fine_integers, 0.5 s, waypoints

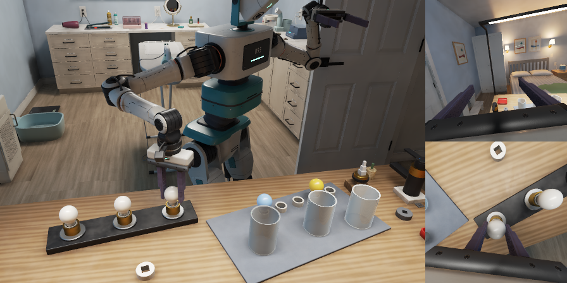R 208 -573 88, 0 1 -100, -96 -29 0, 48. L 424 203 536, 84 -53 -7, -53 -84 3, 128. Base. Camera 800 -1173 735, -52 71 -48, 80 60 2
20801,-57290,8774,-25204,18646,121,4834,42371,20318,53578,19711,-5423,18234,12800,0,0,0

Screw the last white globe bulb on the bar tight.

20883,-57498,8741,-11536,29173,26,4334,42399,20286,53562,19716,-5426,18234,12800,-4,-2,-4
